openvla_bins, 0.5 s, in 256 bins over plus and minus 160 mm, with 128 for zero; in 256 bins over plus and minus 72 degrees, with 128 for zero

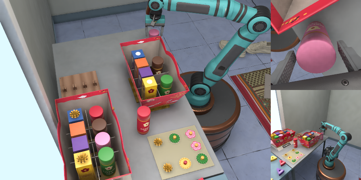R 112 -338 1639, 0 64 77, -100 1 -1, 78. Base. Camera 1188, 1 -64 -77

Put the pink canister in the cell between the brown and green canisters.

128 129 128 128 128 128 87 128 128 128
